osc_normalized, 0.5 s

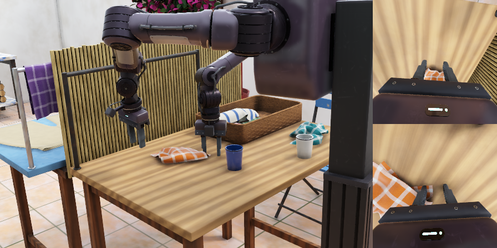R 447 -108 13, 0 0 -100, -89 -46 0, 42. L 564 149 113, 7 -15 -99, 99 -13 9, 42. Camera -448 1068 583, 62 -72 -29, -77 -64 -5

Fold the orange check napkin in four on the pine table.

[-0.017, -0.047, -0.020, 0.000, 0.000, 0.000, 0.24, 0.000, 0.004, -0.001, 0.000, 0.000, 0.000, 0.24]
